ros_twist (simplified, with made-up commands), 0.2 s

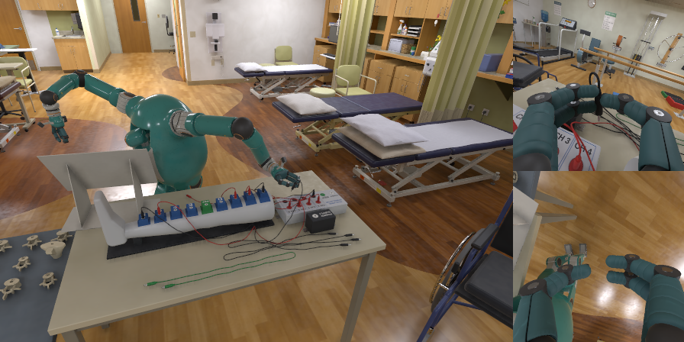R 370 -342 259, -1 2 -100, 0 -100 -2, 19, tips 0 -18 130, 12 17 131, -12 18 130. L -138 770 201, 29 95 -8, 94 -27 21, 2, tips 0 11 128, 12 -8 130, -12 -9 129. Base. Camera 865 1336 912, -69 -54 -49, -63 78 2

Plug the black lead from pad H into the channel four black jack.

right_twist: {linear: {x: 0.000, y: 0.000, z: 0.000}, angular: {x: 0.00, y: 0.00, z: 0.00}}
right_gripper: {position: 0.019}
right_thumb: {thumb_x: 0.000, thumb_y: 0.000, thumb_z: 0.000}
right_index: {index_x: 0.000, index_y: 0.000, index_z: 0.000}
right_middle: {middle_x: 0.000, middle_y: 0.000, middle_z: 0.000}
left_twist: {linear: {x: -0.053, y: -0.116, z: -0.039}, angular: {x: 0.46, y: 0.38, z: -0.82}}
left_gripper: {position: 0.000}
left_thumb: {thumb_x: 0.000, thumb_y: 0.000, thumb_z: 0.000}
left_index: {index_x: 0.000, index_y: 0.000, index_z: 0.000}
left_middle: {middle_x: 0.000, middle_y: 0.000, middle_z: 0.000}
cmd_vel: {linear: {x: 0.000, y: 0.000}, angular: {z: 0.00}}
